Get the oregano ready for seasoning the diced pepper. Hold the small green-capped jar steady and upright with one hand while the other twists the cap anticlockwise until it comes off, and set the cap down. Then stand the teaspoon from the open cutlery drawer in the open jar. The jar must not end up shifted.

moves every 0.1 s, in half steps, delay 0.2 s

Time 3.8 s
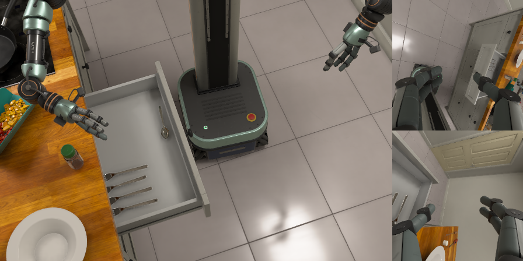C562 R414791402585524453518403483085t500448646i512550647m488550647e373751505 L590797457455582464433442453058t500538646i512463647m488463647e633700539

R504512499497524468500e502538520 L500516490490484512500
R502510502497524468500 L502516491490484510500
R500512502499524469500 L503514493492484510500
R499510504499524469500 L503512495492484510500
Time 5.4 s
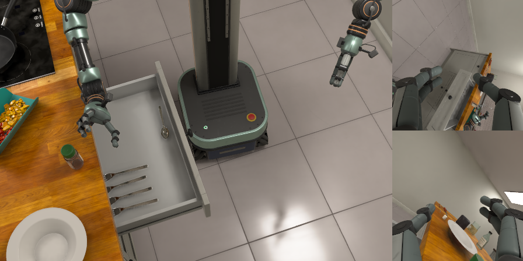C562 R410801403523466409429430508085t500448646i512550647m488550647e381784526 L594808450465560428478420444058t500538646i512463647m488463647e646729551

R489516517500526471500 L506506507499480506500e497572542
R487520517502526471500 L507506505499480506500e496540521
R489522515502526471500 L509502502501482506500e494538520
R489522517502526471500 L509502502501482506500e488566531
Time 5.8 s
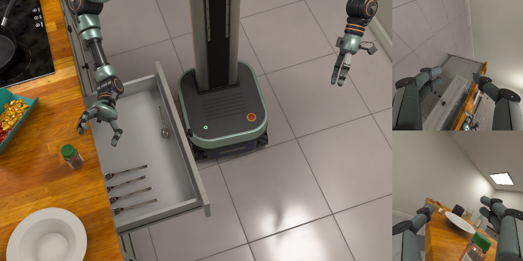C562 R408804406497465406418447522085t500448646i512550647m488550647e388794531 L597810452473558423490419443058t500538646i512463647m488463647e646746562

R490522519502528471500 L510502500501482504500e478598538
R490520521502526471500 L508504498503484503500e468612534
R492522518502526471500 L503504495503486505500
R491522516504526471500 L500502492503486505500
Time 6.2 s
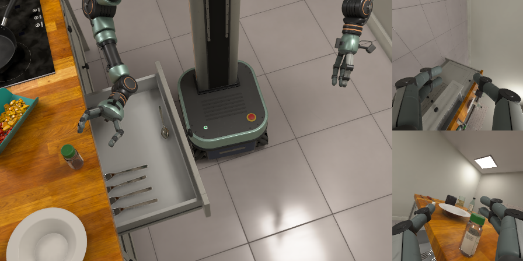C562 R405809409473469409415464538085t500448646i512550647m488550647e398803535 L599811451482558420500419441058t500538646i512463647m488463647e644758567

R491522516504528471500 L500502490505486505500
R493520516504528471500 L499502488505488505500
R495520515504528471500 L499502488505490505500
R495516515504526472500 L500502490505492505500
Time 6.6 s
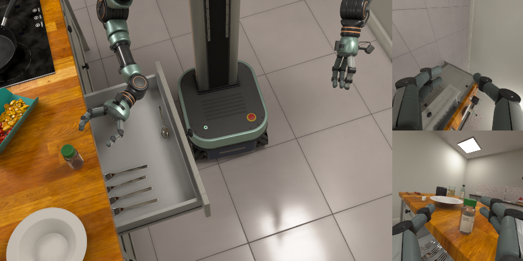C562 R403814413450479416418481553085t500448646i512550647m488550647e408810537 L599812450488560421509421439058t500538646i512463647m488463647e635780570

R497514515505524474500 L498502492505494503500
R499510513505522476500 L498500492503496503500
R498506509504516483500 L497498495
R499502506502510489500 L497498497502498502500
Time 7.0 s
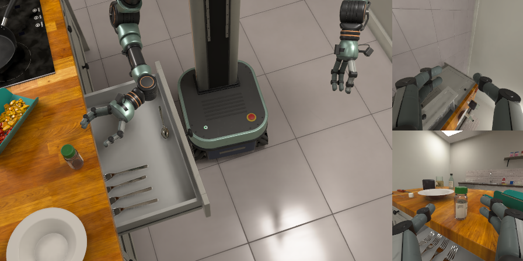C562 R401818416433494426427495568085t500448646i512550647m488550647e417816535 L599813447490562422516424437058t500538646i512463647m488463647e627793567

R499500504501504494500
R498500502
hold
hold
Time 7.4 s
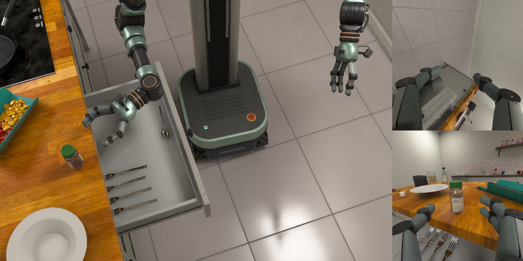C562 R401820417427502432432500573085t500448646i512550647m488550647e421817533 L599813446490563423518425436058t500538646i512463647m488463647e624797565

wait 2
R498496502
L499496504
hold
R498498502
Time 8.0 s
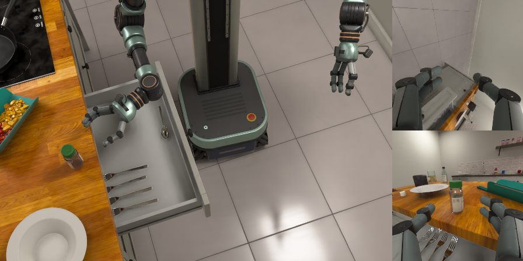C562 R401820417427502432432500573085t500448646i512550647m488550647e420817533 L599813446490563423518425436058t500538646i512463647m488463647e624797565

hold
hold
R487504488500502500500t500507500i500495500m500495500
R476512475
R465516463i500495500m500495500
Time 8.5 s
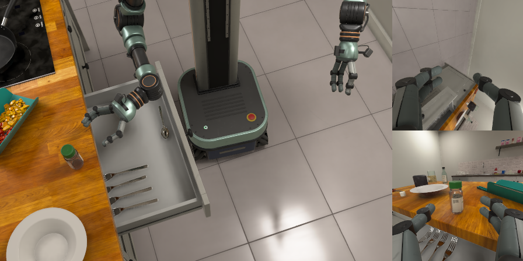C562 R401820417427502432432500573085t500448646i512550647m488550647e420817533 L599813446490563423518425436058t500538646i512463647m488463647e625796565

R462520459t500501500i500495500m500495500
R463514463i500495500m500495500
R469508470t500501500
R469502472t500503499
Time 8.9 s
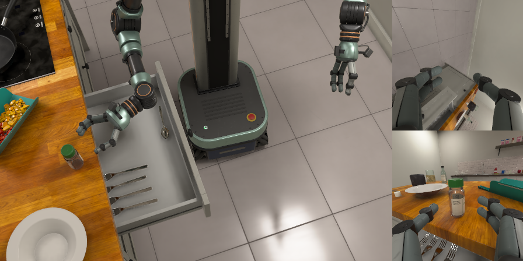C562 R395823410426502433433500574073t500454646i512545647m488545647e418816526 L599813446490563423518425436058t500538646i512463647m488463647e625796565

R470502474
R473500477t500501500i500498500m500498500
R476500483t500504500i500496500m500496500
R485498489t500501500i500501500m500501500
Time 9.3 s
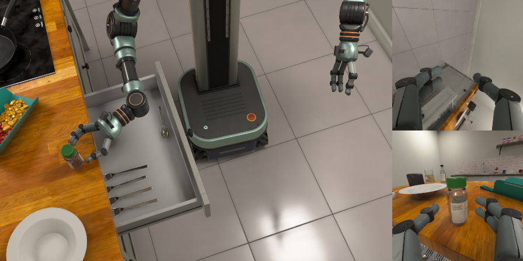C562 R388824404426502433433500574068t500456645i512541647m488541647e415815520 L599813446490563423518425436058t500538646i512463647m488463647e625796565

R495498497498500500500i500501500m500501500
hold
hold
hold
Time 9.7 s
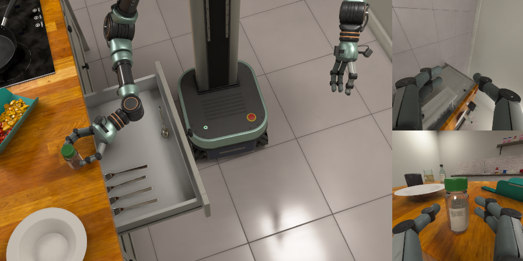C562 R385825401426502433433500574065t500458645i512540647m488540647e413814518 L599813446490563423518425436058t500538646i512463647m488463647e625796565

hold
Rt500505500i500495500m500495500
hold
Rt500505500i500495500m500495500
Rt500505500i500495500m500495500
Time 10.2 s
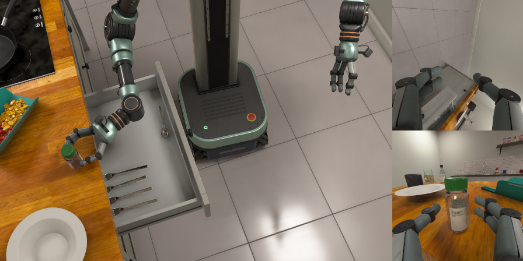C562 R385825401426501433433500574061t500460645i512538647m488538647e413814518 L599813446490563423518425436058t500538646i512463647m488463647e625796565

Rt500505500i500495500m500495500
Rt500505500i500495500m500495500
Rt500505500i500495500m500495500
Rt500505500i500495500m500495500
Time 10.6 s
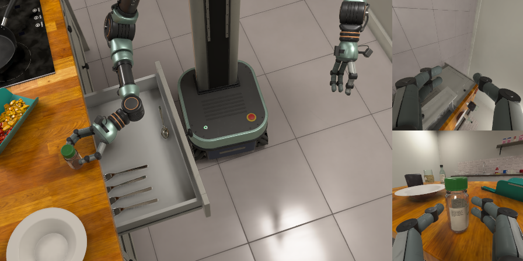C562 R385825401426501433433500574050t500466645i512533647m488533647e413814518 L599813446490563423518425436058t500538646i512463647m488463647e625796565

Rt500505500i500495500m500495500
Rt500505500i500495500m500495500
Rt500502500i500495500m500495500
Rt500505499i500496499m500496499
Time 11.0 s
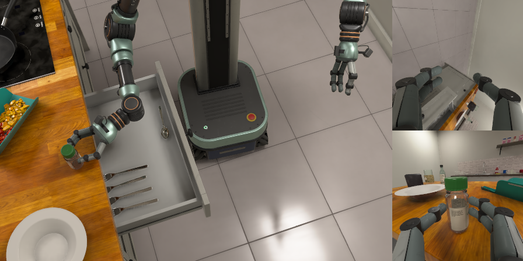C562 R385825401426501433433500574039t500472646i512527647m488527647e413814518 L599813446490563423518425436058t500538646i512463647m488463647e625796565

Rt500515496i500490497m500490497
Rt500524491i500483494m500483494
Rt500525490i500482494m500482494
Rt500526490i500481494m500481494
hold
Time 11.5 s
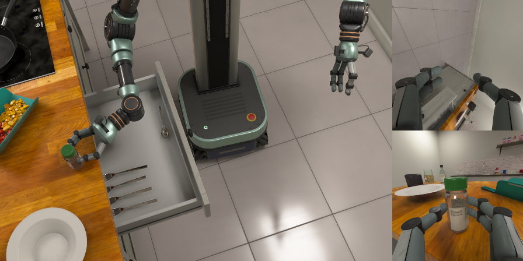C562 R385825401426501433433500574035t500473645i512525646m488525646e413814518 L599813446490563423518425436058t500538646i512463647m488463647e625796565

Ri500480494
hold
R498488502 L500498500500498500500
R500470502 L500500498
R510456498500496500500 L499500494502498502500
R525452494500490500500 L498500492503496503500
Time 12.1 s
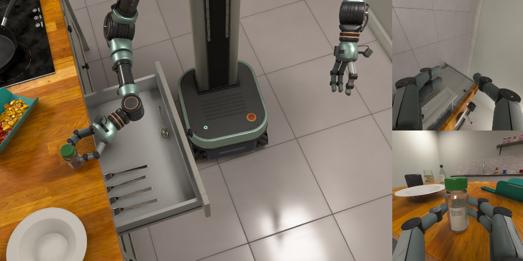C562 R385823401426501433433500574035t500474645i512525647m488525646e413814518 L599813446491563423518425436058t500538646i512463647m488463647e624797565

R546464488500480500500 L497498486505494505500
R569488481500470500500 L496500482506492507500
R586510479500462500500 L492500475508492507500
R591518478498460500500 L489500470510492508500
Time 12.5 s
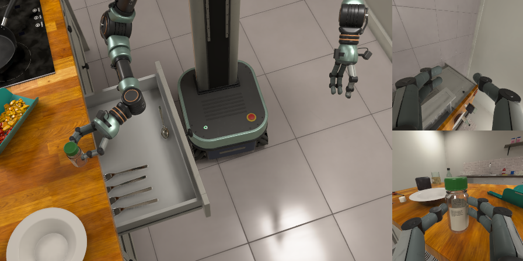C562 R392816399433502426426500567035t500474645i512525647m488525646e410812519 L598813443491565425522428435058t500538646i512463647m488463647e619803561

R592520480498458500500 L484498465512492510500
R590520480500458500500 L481498461513494512500
R588522483500460500500 L478498458515494511500
R591524484500460500500 L476498456517494511500
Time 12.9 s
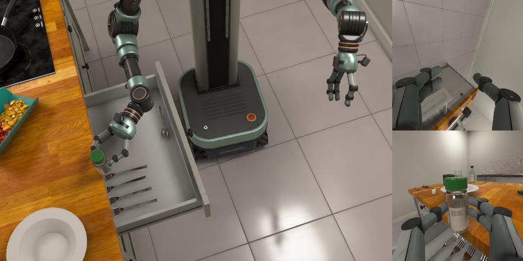C562 R412820393457501410410500543035t500474645i512525647m488525646e416815523 L596814436491570429530434431058t500538646i512463647m488463647e607812548

R591524486500458500500 L474498455517492511500
R589520487500458500500 L474496455516494509500
R589518487500458498500 L472496455516494507500
R592516488500458500500 L472494455518494506500
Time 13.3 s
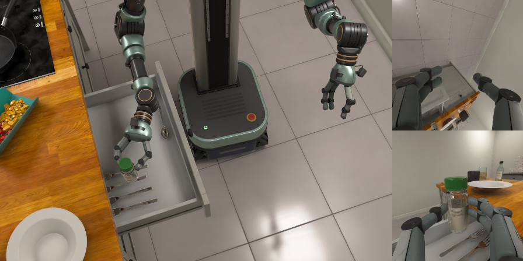C562 R431825390484502401401500516035t500474645i512525647m488525646e421818525 L591814427488577438539446425058t500538646i512463647m488463647e592815529

R584510490500462500500 L475496460517494504500
R564504494500472500500 L481496469513496503500
R553502497500476500500 L485496477511496502500
R545502498500480500500 L486496483509498502500
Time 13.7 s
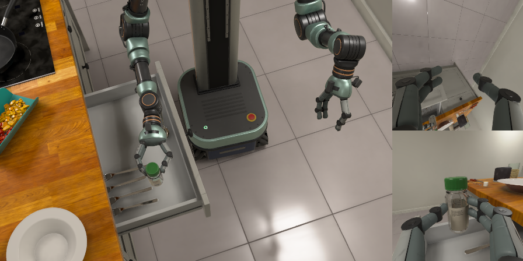C562 R449828387511502401401500489035t500474645i512525647m488525646e426819523 L585814418487584447543457421058t500538646i512463647m488463647e581812513

R534500499498484500500 L487496487509498502500
R526498498498488500500 L492496490506498501500
R522498499500490500500 L492496492504498499500
R520498500500492500500 L492498493504498499500
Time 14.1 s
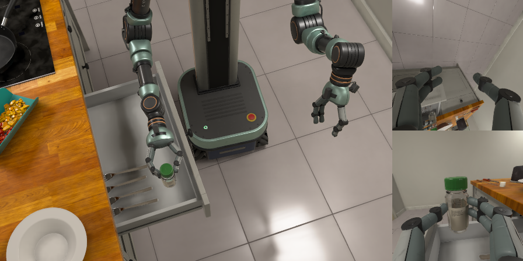C562 R458829386524501403403500476035t500474645i512525647m488525646e428820521 L582813414486587453545463419058t500538646i512463647m488463647e577808506

R521498502502492500500 L494496493
R521498502502492500500 L494496493504500501500
R521498502502492500500 L494496493504500501500
R520496500500490500500 L494496493
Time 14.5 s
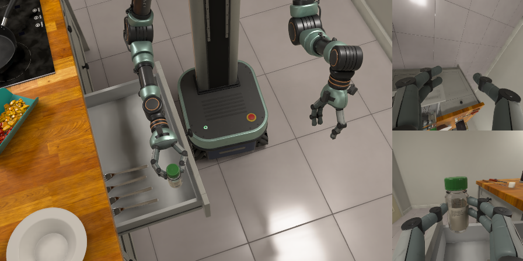C562 R463829386530501404404500470035t500474645i512525647m488525646e430820520 L581813412487588455546465418058t500538646i512463647m488463647e574806503

R520496500500490500500 L493496495504498499500
R529496500500488500500 L490496492506498499500
R559494499500478500500 L482494481512498499500
R590494499498466500500 L471492471516496499500
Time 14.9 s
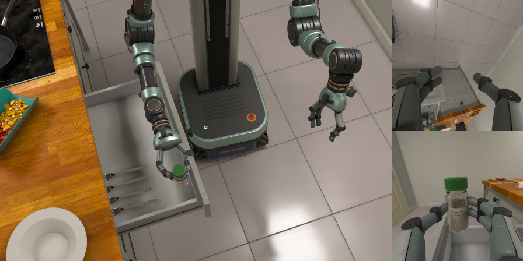C562 R467829385536502407407500464035t500474645i512525647m488525646e431820518 L579813410487590458547468418058t500538646i512463647m488463647e573804500

R606494499500462500500 L466490466518496498500
R609492501500460500500 L465488469520496498500
R608492505500460500500 L466486475518496496500
R610494509500460500500 L462484478517496494500
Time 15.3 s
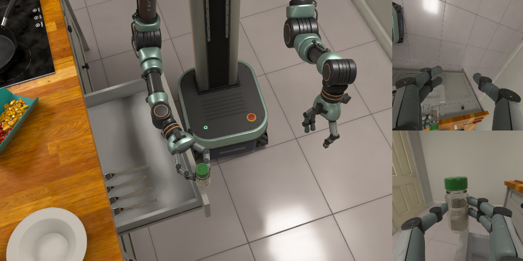C562 R486828385556502417417500444035t500474645i512525647m488525646e438821513 L573812404489594468548477415058t500538646i512463647m488463647e568797492

R611496513500462500500 L463484481517496494500
R612496515500462500500 L462484484517496494500
R610498517500462500500 L463484488515496495500
R609498521500462500500 L463484490513496495500
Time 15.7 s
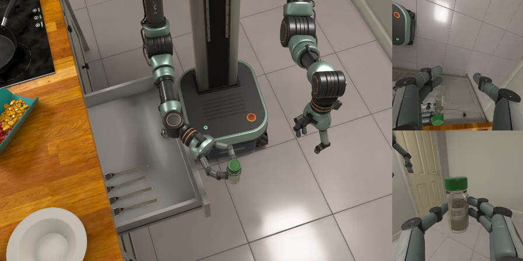C562 R509828387576501435435500424035t500474645i512525647m488525646e448820504 L566809399494598481550487414058t500538646i512463647m488463647e563785484

R606498526500464500500 L464484494513496495500
R607500530500464500500 L463484498513496495500
R595502531500466500500 L466484501511496495500
R582504529500470502500 L472486502510496498500
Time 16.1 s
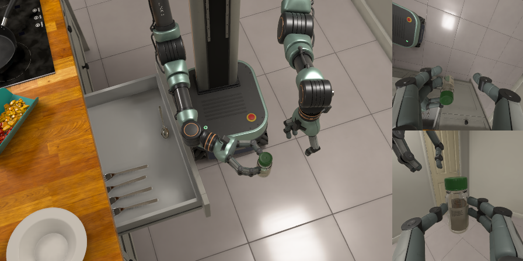C562 R532828391591501458458500409035t500474645i512525647m488525646e460816494 L558806397498600491552494415058t500538646i512463647m488463647e559775478

R558504524500480502500 L476488503508496498500
R535504519500488502500 L482492504
R515502513 L485492505504498499500
L489494506
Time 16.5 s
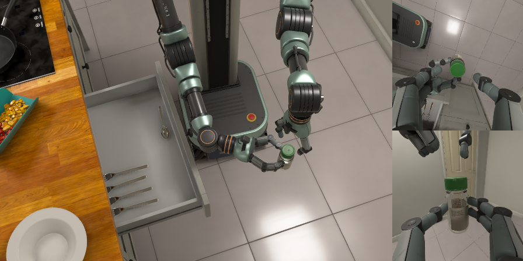C562 R548830397597502475475501403035t500474645i512525647m488525646e468810486 L552804397500600498554499416058t500538646i512463647m488463647e557766475

hold
hold
hold
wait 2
L499496506
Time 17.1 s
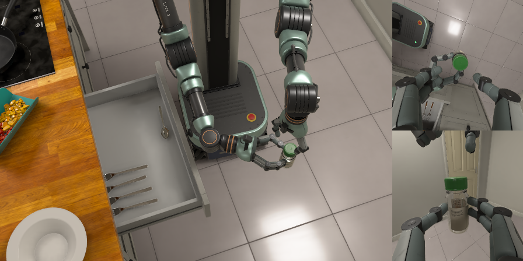C562 R549830398597502476476500403035t500474645i512525647m488525646e469809486 L550804397500600500555500416058t500538646i512463647m488463647e556764475

hold
R500496502 L501498506
L501498504
L501498504
Lt500499500i500501500m500501500
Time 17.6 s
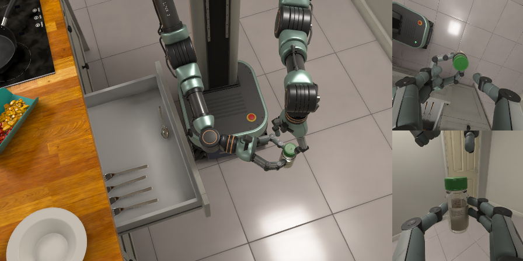C562 R549830398597502476476500403035t500474645i512525647m488525646e469809486 L550804397500600500555500416058t500538646i512463647m488463647e556764475

L503506503t500497500i500502500m500502500
L509520502t500492499i500507499m500506499
L513534501t500496499i500503499m500503499
L515540501t500501500i500501500m500501500
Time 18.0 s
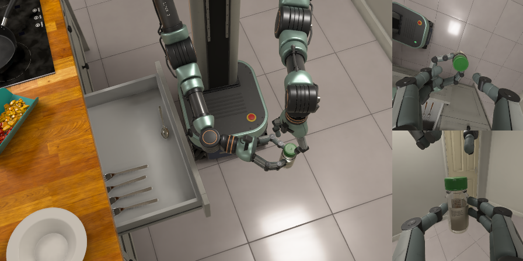C562 R549830397597502476476500403035t500474645i512525647m488525646e469809486 L551805397500600500555500416055t500536646i512464647m488464647e556765475

L511538502i500498500
L507532503
L501526504500500500500i500499500m500499500
L501524504
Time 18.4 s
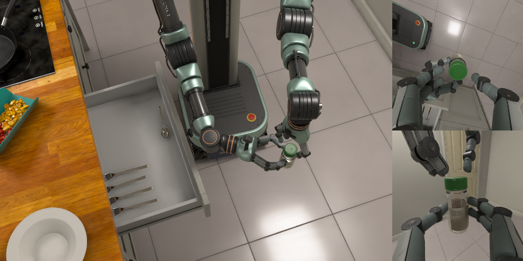C562 R549830397597502476476500403035t500474645i512525647m488525646e469809486 L553813397500600500555500416052t500535645i512466646m488466646e557767476

L499516504
hold
hold
Lt500499500m500501500
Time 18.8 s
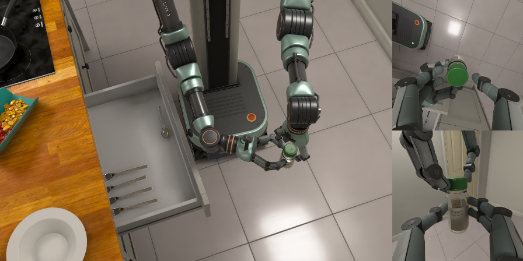C562 R549830397597502476476500403035t500474645i512525647m488525646e469809486 L553817397500600500555500416053t500536645i512466646m488465646e557768476

L501496504t500495500i500505500m500505500
hold
Lt500495500m500505500
Lt500495500i500505500m500505500
Lt500495500m500505500
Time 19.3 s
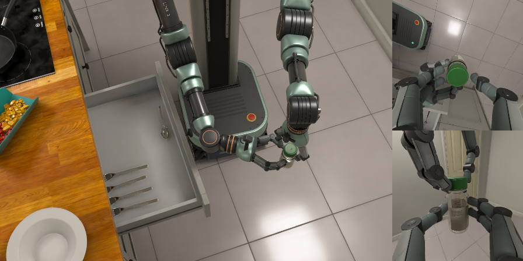C562 R549830397597502476476500403035t500474645i512525647m488525646e469809486 L553817397500600500555500416047t500532646i512469646m488469647e557768476

Lt500495500i500504500m500505500
Lt500499500i500504500m500505500
Lt500501500i500504500m500501500
Lt500493498i500503499m500504499
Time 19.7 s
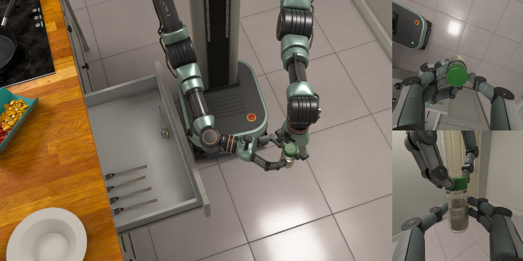C562 R549830397597502476476500403035t500474645i512525647m488525646e469809486 L553817397500600500555500416037t500527646i512473646m488474647e557768476

Lt500482495i500509498m500510497
Lt500474490i500516495m500517494
Lt500475490i500518494m500519494
Lt500475490i500519494m500520494
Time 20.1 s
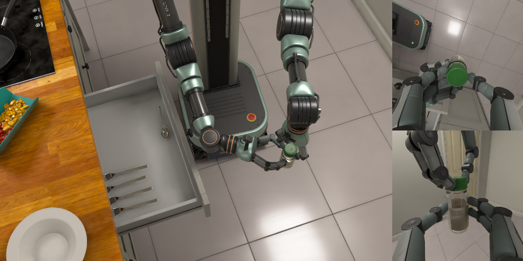C562 R549830397597502476476500403034t500474645i512525647m488525646e469809486 L553817397500600500555500416034t500526645i512475646m488475647e557768476

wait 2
Rt500518494i500486496m500486496
Rt500505499i500496499m500496499
Rt500499500i500501500m500501500
Rt500498500i500502500m500502500
Rt500497500i500503500m500503500
Rt500497500i500504500m500504500
Ri500503500m500503500
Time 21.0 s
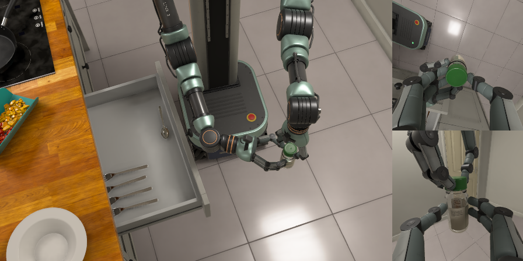C562 R549830397597502476476500403039t500471645i512527647m488527647e469809486 L553817397500600500555500416032t500524645i512475646m488475647e557768476

Rt500499500i500502500
Rm500501500
R505498503i500501500
R511498502
R513498501
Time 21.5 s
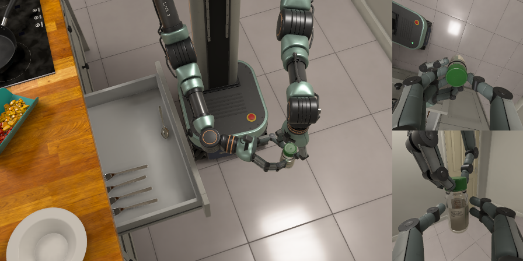C562 R549830397597502476476500403045t500469645i512530647m488530647e469809486 L553817397500600500555500416032t500524645i512475646m488475647e557768476

R511496502
hold
hold
R498498502t500501500i500499500m500499500
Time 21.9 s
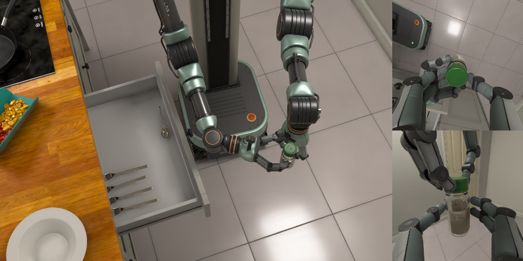C562 R552830397597502476476500403045t500469645i512531647m488531647e471808485 L553817397500600500555500416032t500524645i512475646m488475647e557768476

Rt500505500i500495500m500495500
hold
Rt500501500i500499500m500499500
Rt500510497i500493498m500493498
Rt500520494i500486496m500486496
Rt500526490i500480494m500481494
Rt500525491
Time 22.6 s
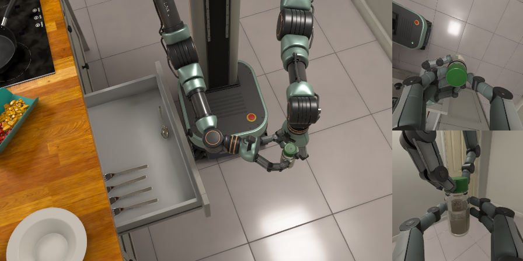C562 R551830397597502476476500403042t500470646i512529647m488529647e471808485 L553817397500600500555500416032t500524645i512475646m488475647e557768476

Rt500525491i500480494m500480494
hold
hold
Lt500477491i500520494m500520493
hold
R501496504
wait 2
L499498504500498500500
L499498504500488500500
L499496504500476500500
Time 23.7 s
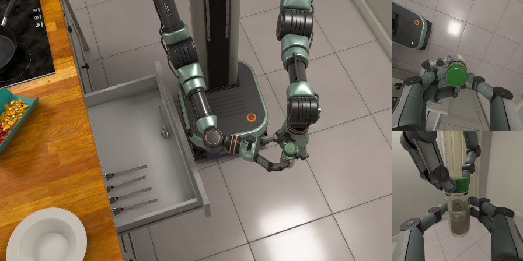C562 R551830397597502476476500403039t500472645i512528646m488528646e471808485 L553817397500600500555500416032t500525645i512475646m488476646e557768476

L501496504500460500500
L501496504498444500500
L501498506498428502500
L499498506500416502500
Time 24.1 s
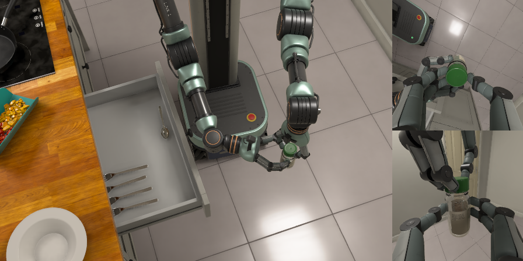C562 R551830397597502477477501403039t500472645i512528647m488528646e471808485 L553817397501600500567500426032t500525645i512475646m488476647e557768476

L501496506500402500500
L499496504500396500500
L499498506500394502500
L499496506500392502500
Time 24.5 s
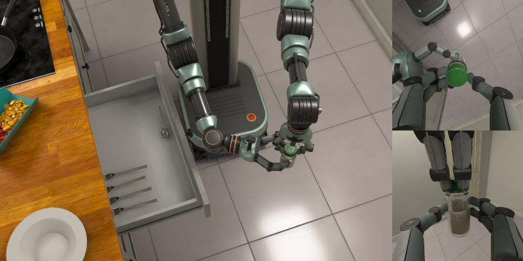C562 R551830397597502476476500403039t500472645i512528646m488528646e471808485 L554817397500600500597500476032t500525645i512475646m488476646e557769476

L499496506500394500500
L499496504500392500500
L499496504498392500500
L499496504498390500500
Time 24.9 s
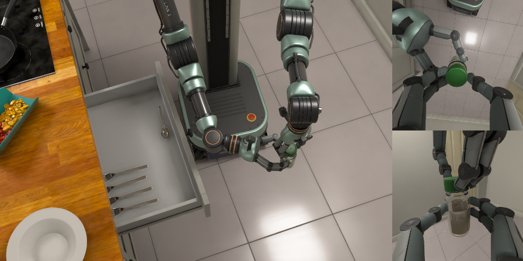C562 R551830397597502476476500403039t500472645i512528646m488528646e471808485 L554817397500600501587500549032t500525645i512475646m488476646e557769476

L497498505500394500500
L497496505500394502500
L499496504498392502500
L499496504498392500500
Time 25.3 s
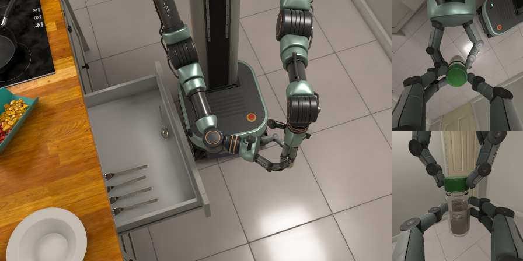C562 R551830397597502476476501403039t500472645i512528646m488528646e471808485 L553817397500600500529499596032t500525645i512475646m488476646e557769476

L499498504500394500500
L498496502500392500500
L498496502500394502500
L498496502500392502500
